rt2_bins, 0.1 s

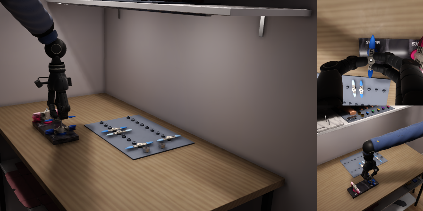R 536 -595 85, -7 -7 -100, 65 76 -9, 9, tips 0 -16 159, 15 15 160, -15 15 160. Base. Camera -592 -1293 534, 92 26 -29, 28 -96 3

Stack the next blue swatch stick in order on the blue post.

0 128 128 123 128 128 128 246 128 128 128 128 128 128 128 128 128 128 128 128
